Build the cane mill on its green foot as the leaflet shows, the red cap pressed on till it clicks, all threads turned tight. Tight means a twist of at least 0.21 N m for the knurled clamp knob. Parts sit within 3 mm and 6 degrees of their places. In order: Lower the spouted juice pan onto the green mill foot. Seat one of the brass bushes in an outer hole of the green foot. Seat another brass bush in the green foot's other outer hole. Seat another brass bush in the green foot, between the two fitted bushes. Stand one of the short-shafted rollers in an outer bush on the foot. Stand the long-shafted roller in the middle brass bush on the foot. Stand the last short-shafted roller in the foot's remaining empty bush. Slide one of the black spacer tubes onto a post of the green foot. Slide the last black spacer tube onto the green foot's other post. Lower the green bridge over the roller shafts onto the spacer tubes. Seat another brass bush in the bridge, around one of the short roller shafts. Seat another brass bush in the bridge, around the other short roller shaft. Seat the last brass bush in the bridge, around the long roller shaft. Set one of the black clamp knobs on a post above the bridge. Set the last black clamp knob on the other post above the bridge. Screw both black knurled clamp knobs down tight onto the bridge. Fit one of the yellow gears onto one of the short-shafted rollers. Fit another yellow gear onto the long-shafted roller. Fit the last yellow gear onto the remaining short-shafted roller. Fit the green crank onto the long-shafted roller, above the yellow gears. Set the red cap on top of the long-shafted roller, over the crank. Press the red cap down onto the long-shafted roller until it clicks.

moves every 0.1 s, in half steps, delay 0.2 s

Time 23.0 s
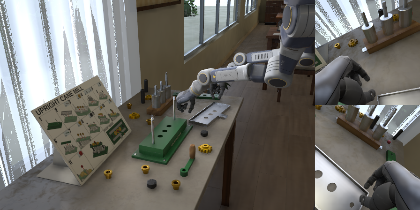C522 R575641624494599488410500543006t514532625i515561625m506544574r490540566l479539560e669577581 L531635574510597524593500463009t515468624i515431626m507457574r490460566l479461559e608572499

R491500521487522507500 L519446493497504503500
R491500521489520507500 L538470486493510504500
R494498510495512503500 L559510480491516504500
L574546475489518507500
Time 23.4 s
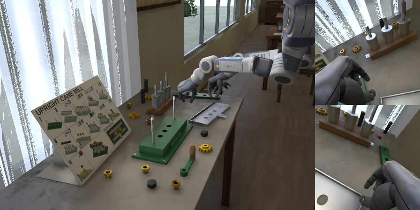C522 R573641628487597480417500555006t514532625i515561625m506544574r490540566l479539560e666578582 L534625573509597522592500461009t515468624i515431626m507457574r490460566l479461559e612570500

L579560471487520507500
R501498498 L578558474487520507500e531526451
L564548477489516505500
L549536481493512504500
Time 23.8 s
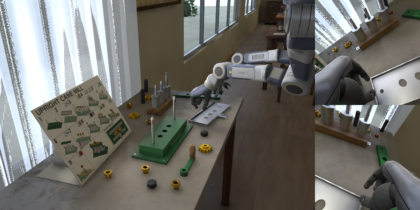C522 R573641629485597480419500558006t514532625i515561625m506544574r490540566l479539560e665578582 L551635567506599511585501447009t515468624i515431626m507457574r490460566l479461559e622578488

L526520489496506501500
L507506496498502501500
hold
hold
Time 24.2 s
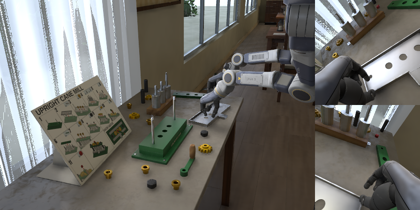C522 R573641629485597480419500558006t514532625i515561625m506544574r490540566l479539560e665578582 L558641565505600507582500443009t515468624i515431626m507457574r490460566l479461559e624580483

hold
hold
L503498497
L504498499
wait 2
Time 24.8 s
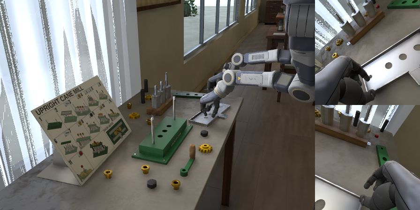C522 R573641629485597480419500558006t514532625i515561625m506544574r490540566l479539560e665578582 L558641565505600507582500442009t515468624i515431626m507457574r490460566l479461559e624580483

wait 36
R501516498 L499516496
R503532497498500501500 L497534497
R503534497 L497536497
R502528499t501505500i501496500e494502502 L498528499t500498500i499499500
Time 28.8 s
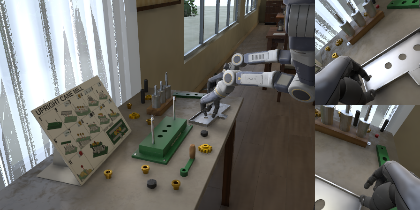C522 R573642629485597480419500558006t514532625i515561625m506544574r490540566l479539560e665579582 L558642565505600507582500442009t515468624i515431626m507457574r490460566l479461559e623580483

R501524498t501506500e494502502 L501524498t500497500
R501522498i500495500e494504500 L501522498t500497500
R501512498t500506500i500495500e496502499 L501512498t500497500
R501502498t499503500i500496500 L501504498t500497500
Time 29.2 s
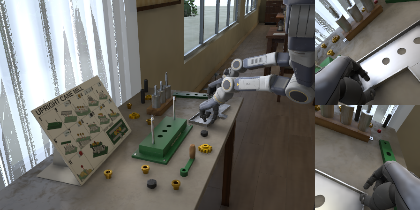C522 R573650629485597479418500558000t515536625i516558625m506543574r490540566l479539560e663580581 L558650565505600507582500442007t515466624i514430626m507457574r490460566l479461559e621582483

Rt499500500i501495500 L501502498t500497500
Rt500506498i501496499 Lt500497500i500495500
Rt501522491i503482491m500500498r500500498l500501498 L499502498499500498500t500497500
Rt504537481i507469481m500500497r500500497l501500497 Lt500497500
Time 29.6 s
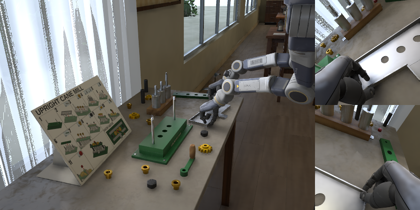C522 R573651629485597479418500558000t516538625i516554626m506543574r490540566l479539560e662580582 L558651565504600507582501442004t515463624i514430626m507457574r490460566l479461559e620582483

Rt505543474i506463473m500500497 Lt500497500i500495500
R499502496i501464474m500500497r500500497l501501497 Lt501493497i501505499
R500500500t507541475m500500497r500500497l501500497 L499500498t503478490i503523493m500500497r500500497l500500498
R501488502i508464475m500500497 L500488500t505465479i506537484
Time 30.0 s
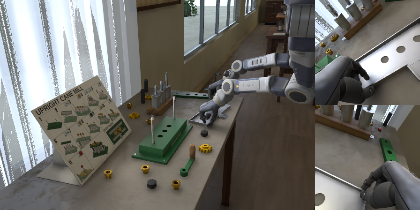C522 R573651629485597478419501558000t515541624i519552625m506543571r490540563l479539557e662580582 L558651565505600507582500442004t515461624i515428625m507457574r490460566l479461559e620582483

R498472501m500500497r500500497l500500498 L500470500t505464477i506534482m500500497r500500497l501500497
R494446491 L497444495t505470481m500500497r500500497l501499497e517492502
R489426482t509541475m500500497r500501497l500500498 L492426484i505529485m500500497r500500497
R478408473502496501500 L485408473500498500500m500500497r500500497l500500498
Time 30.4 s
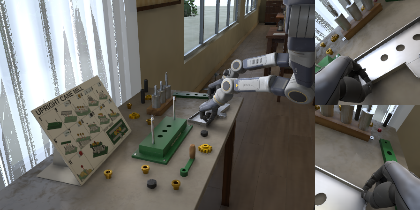C522 R572649629485597478419501558000t514541624i517552624m507544568r490540560l479539554e663580582 L557649565505600507582499442000t516451621i516440622m507457571r490460563l479461557e621582483

R471400466m500500497l500501498e506480521 L477400467i505530484m500500497r500500497l500500498
R466400463500496500500m500501498r499501498e501476529 L472400466502498499500t504470480i505531483m500500497l500500498
R464404464e492478533 L472402464500496500500m500500497r500499497l500499498
R463404462500496500500e486480535 L471402462
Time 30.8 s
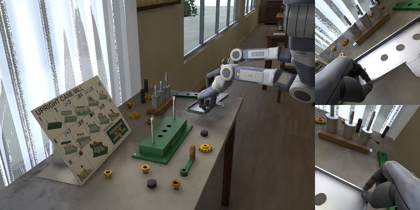C522 R568631625485597479418500557000t514541624i517552625m507544565r491541558l479540552e666577583 L554631560505600507582500443000t517451621i517440623m507457568r490460560l479460554e625580482

R462408458500494500500t510541474m500501499r500502499l500501499e479478537 L469404459500498500500i506531483m500499498l500499499
R451422447500494500500e466480536 L461420446502496499500
R436442436501494502500e451486533 L450438435500494500500m500499498r499499499l500499499
R427466426500492500500e439494528 L441464424500492500500
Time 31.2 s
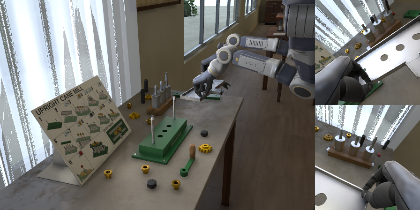C522 R560611617486597479416500555000t514541624i517552625m507545564r490542556l478541551e663573591 L547611552505600507584499445000t516452621i516440623m507456565r490459557l479459552e626578486

R422484423500492500500e431498522 L438484421501492502500
R422494421500492500500e427498515 L438494419500494500500t505469480r500498499
R424496421501492502500t511540475e422498510 L438494419500494500500
R424498421501492502500e419496507 L438494419501492502500
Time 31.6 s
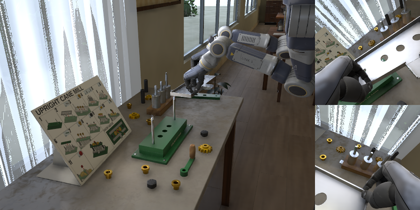C522 R542603600488597478413501550000t514542624i517553625m507545563r490543556l478542550e646571597 L533603535504600507587500450000t516452621i516440623m507455563r490458556l478458551e619578488

R423496419501492502500e414492504 L440496419500492500500
R421496419501492502500e411488498 L440496419502494499500
R422496421501492502500e411486492 L440496421501494502500
R427496426501494502500e414484487 L443496426501492502500
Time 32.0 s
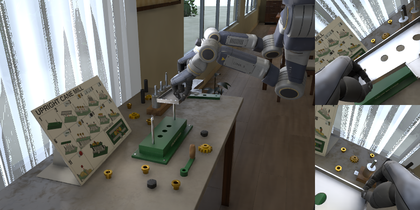C522 R527603585489597477411500546000t514542624i517553625m507545563r490543556l478542550e633570598 L521603519504600507589499455000t516452621i516441623m507455563r490457556l478458551e612580490

R435496432500494500500e421484483 L449496433500494500500
R449496445e436486484 L459496447500496500500
R463496460501496502500e455488487 L471496462
R482496480 L487494481501498502500
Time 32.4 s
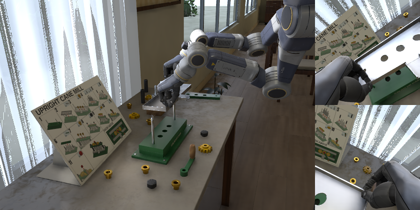C522 R509603568490597476409501541000t514542624i517553625m507545563r490543556l478542550e611566595 L507603502504600508591499459000t516452621i516441623m507455563r490457556l478458551e598580492

R496496493 L498494494
hold
R504496501 L505496503500500500500
hold
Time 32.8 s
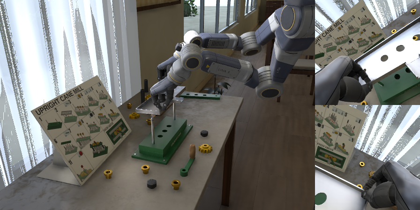C522 R505603564490597476408500540000t514542624i517553625m507545563r490543556l478542550e608565594 L504603498503600508592500461000t516452621i516440623m507455563r490457556l478458551e596580492

hold
R501500498 L503500497
R503506497 L503506497
R505508495 L503508497
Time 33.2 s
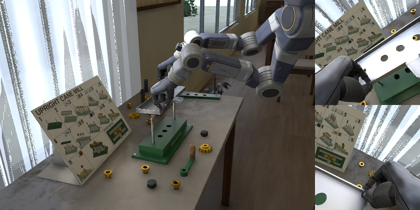C522 R505603564490597476408500540000t514542624i517553625m507545563r490543556l478542550e608565594 L504603498504600508592500461000t516452621i516440623m507455563r490457556l478458551e596580492

R503508497500498500500t512540475i509464476 L505506497
R503506497 L506506498
R503506497 L504508499
R503508497 L502508499
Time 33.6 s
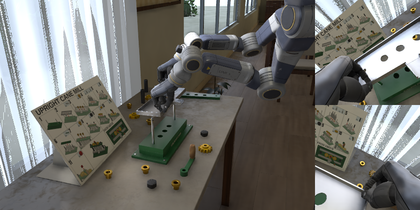C522 R505606564490597476408500539000t514542624i517553625m507545563r490543556l478542550e609566593 L504605498504600508592500461000t516452621i516440623m507455563r490457556l478458551e597581491

R501508498 L502508499
R501506498 L504506499
R503506497 L504506499
R503506497 L503506497
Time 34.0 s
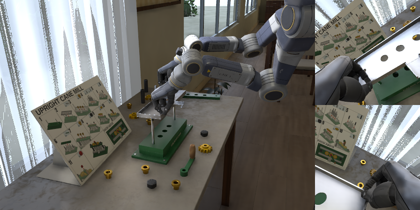C522 R505608564490597476408500539000t515542624i517553625m507545563r490543556l478542550e609567593 L504608498504600508592500461000t516452621i516440623m507455563r490457556l478458551e598581489

R503506497 L504508499
R501508498 L502508499
R501510498 L502512499
R501508498 L501512498
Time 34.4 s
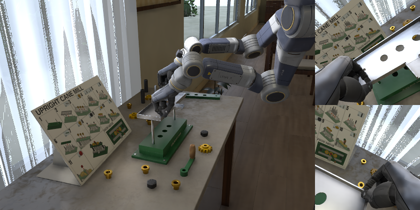C522 R505610564490597476408500539000t515542624i517552625m507545563r490543556l478542550e610568592 L504610498503600508592500461000t516452621i516440623m507455563r490457556l478458551e599582488

R499496498t513541474 L499496498500500500500
hold
hold
hold
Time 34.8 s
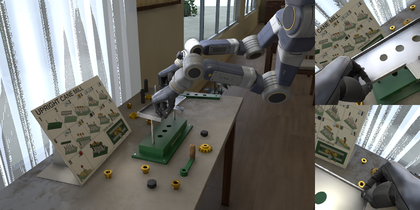C522 R506612564490597476408500539000t515541624i517552625m507545563r490543556l478542550e610569592 L504610498503600508592501461000t516452621i516441623m507455563r490457556l478458551e599583488

hold
hold
R499488496 L502492499
R499482496 L502486499
R501478498 L502480499
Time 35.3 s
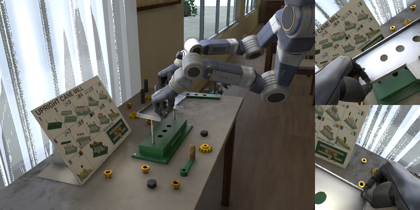C522 R506611564490597476408500539000t516541624i517552625m507545563r490543556l478542550e610569592 L504610498503600508592500461000t516452621i516441623m507455563r490457556l478458551e599583488

R501476498 L504478499
R501480498 L504482499
L501490498t506469480
hold
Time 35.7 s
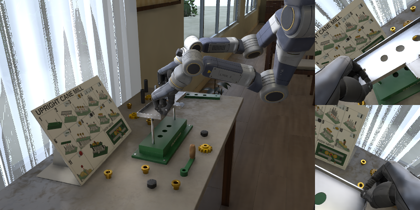C522 R505608564490597476408500539000t516542624i517552625m507545563r490543556l478542550e609568592 L504607498503600508592500461000t516452621i516441623m507455563r490457556l478458551e598582489

hold
R501496498 L504496499
R503500497 L506500498500498500500
R505504497 L506504498
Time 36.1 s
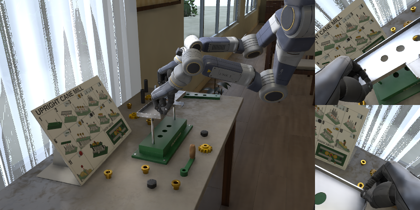C522 R505608564490597476408500539000t516542624i517552625m507545563r490543556l478542550e609568592 L504607498503600508592500461000t516452621i516441623m507455563r490457556l478458551e598582489

R505506497 L506506498
R503506497 L506506498
R501506498 L504508499
R501508498 L502508499
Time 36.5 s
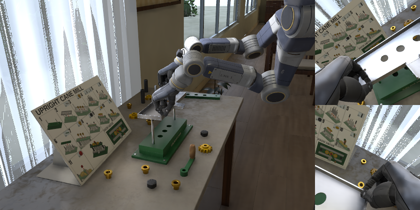C522 R506610564490597476408500539000t516542624i517552625m507545563r490543556l478542550e610568592 L505609498503600508592500462000t516452621i516441623m507455563r490457556l478458551e599582488

R503506497 L502504499
R503500497 L502500499
hold
hold
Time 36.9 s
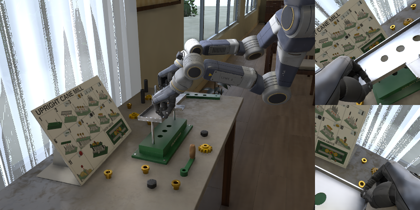C522 R506612564490597476408500539000t516542624i517553625m507545563r490543556l478542550e610569591 L505611498503600508592500462000t516452621i516441623m507455563r490457556l478458551e600583487

R501508498 L502510499
R501524498 L502526499
R503542497 L502542499e507506488
R501552498 L502552499e509508485
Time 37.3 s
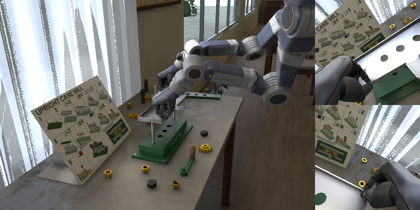C522 R506614564490597476408500539000t516542624i517552625m507545563r490543556l478542550e610570591 L505613498503600508592500462000t516452621i516441623m507455563r490457556l478458551e600584486

R501558498 L502558499e510510481
R501558498 L502560499e507510480
R503554497 L502554499e504510482
R503548497 L501548498e501508487
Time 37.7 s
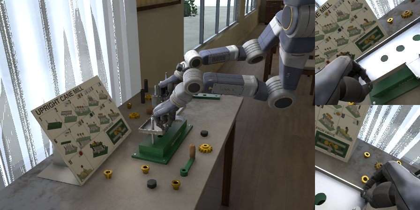C522 R506628564490597476408500539000t516542624i517553625m507545563r490543556l478542550e611574587 L505627498503600508592500462000t516452621i516441623m507456563r490457556l478458551e603586481

R501536498 L502536499
R501526498t509532483i507471484 L502528499t504476486i505524488
R501518498t503511496i502489496 L502520499t501492496i501509497
R503514497t500499500i500501500 L504512499t500501500i500499500
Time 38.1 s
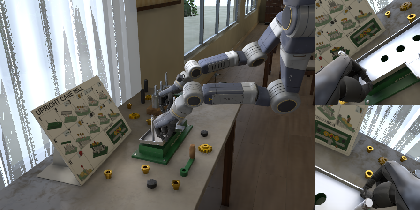C522 R506636564490597476408500539000t516542624i517553625m507545563r490543556l478542550e611576585 L505636498503600508592500462000t516452621i516441623m507456563r490457556l478458551e604588479

R503508497t501498500i500502500 L502506499
Rt501497500i500503500
Rt501496500i500503500
Rt500490500i499507499m500498503r500498504l500499503
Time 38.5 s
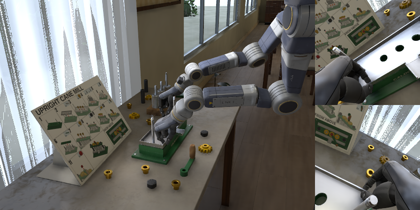C522 R505638563489596476408500539000t516540624i516556625m507545563r490543556l478542550e611576584 L505638498503600508592500462000t515455622i516439623m507456563r490457556l478458551e604588477

Rt500489501i499507500m500499504
Rt499488501i499504500m500500506r500498507l501498506 Lt501497499i500502500
R506492498t499490502m500500504r500500504l500499503e498492509 L501484498
R506470500t499491501m500498505r500500503 L501460498
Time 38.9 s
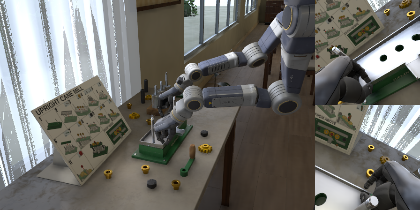C522 R505639563489596476408500539004t516534623i516563625m507544567r490541560l478540554e611576584 L505639498503600508592500462000t516455622i516439623m507456563r490457556l478458551e604588478

R502446501t499498501m500498504r500500502l500500502 L502438499
R502436501t500503500m500499504r500500502l500500503 L504430499t500506501i500499500m500500502r500502502l500501501
R502434499t500505500r500500502l501500502 L503428497t499512502i499499501m500501504r500501504l501503503e487484530
R502434499500498500500r500500502l501500502 L501428498t499513502m500501508r500502507l501502505
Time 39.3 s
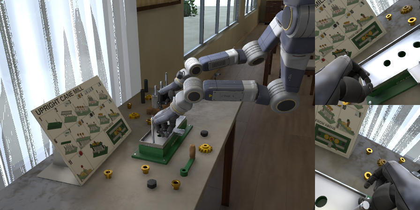C522 R506631563490597476408500539011t515527625i515562625m507542572r490541563l478540557e611575586 L505629498503600508592500462000t516453621i516440623m507456563r490457556l478458551e604587479

R502434499m499501501 L499428498i500500502l500501503
R501434498t500501500r500499501e490476519 L500426500t500505501m499500503r500500504l500500502
R502436499502498499500t500491500i500509500r500499501 L503442481t500512501i500491501m499500502r500500502l500500502
R508442506504496499500t500486500i500514500 L506474445498500501500t500516501i499486500m500500502r500500502
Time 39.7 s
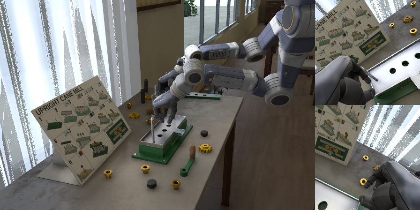C522 R506615563490597476408500538006t515531624i515562625m506543574r490541566l479539559e611570591 L505611498503600508592500462004t515466624i516438625m507457570r490459563l478461555e600583487

R517458516506490498500 L507508417494500502500m500501503r500500502e493518475
R527480532512480497500 L508534405494500502500m500500502r500500502l500500502e500524461
R534496545516474498500 L508546405494502502500i500497500m500500502r500501501e505528449
R537502548518472497500 L509550407494502502500m500499502r500501501e506526445
